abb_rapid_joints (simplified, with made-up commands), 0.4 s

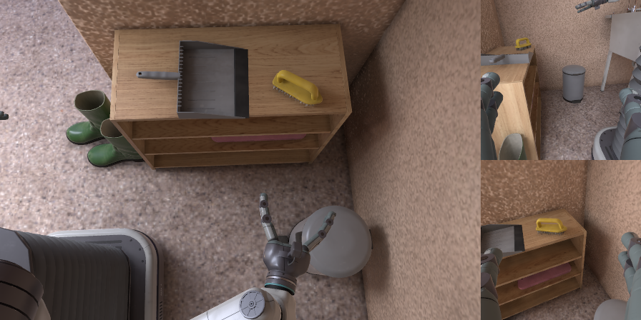R joints -25 -9 75 123 86 -56 32, 194 -676 885, 90 -31 -30, -33 -94 -3, 126, tips 0 -75 146, 12 74 147, -12 74 147. L joints 14 15 -11 72 102 -92 -16, 430 90 734, -14 -99 -7, -99 15 -7, 126, tips 0 75 145, 12 -74 147, -12 -74 147. Torso joints 278. Camera 88 -535 1676, 27 -3 -96, -4 -100 2
T_ROB_R: MoveAbsJ [-25.2,-9.3,75.4,122.9,85.9,-56.1,32.3], v10, fine, tool0;
T_ROB_R: g_MoveTo 126.1;
T_ROB_R: Set_thumb [0.0,-74.9,145.6];
T_ROB_R: Set_index [11.5,73.6,146.7];
T_ROB_R: Set_middle [-11.5,73.6,146.7];
T_ROB_L: MoveAbsJ [13.6,15.3,-11.3,72.1,102.4,-91.7,-16.4], v10, fine, tool0;
T_ROB_L: g_MoveTo 126.1;
T_ROB_L: Set_thumb [0.0,75.2,145.4];
T_ROB_L: Set_index [11.5,-74.1,146.5];
T_ROB_L: Set_middle [-11.5,-74.1,146.5];
Set_torso [278.2];

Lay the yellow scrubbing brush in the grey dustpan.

T_ROB_R: MoveAbsJ [-25.5,-9.3,76.1,123.5,88.2,-55.8,32.5], v150, fine, tool0;
T_ROB_L: MoveAbsJ [12.7,15.8,-10.4,77.0,102.4,-91.4,-14.3], v150, fine, tool0;
Set_torso [236.3];
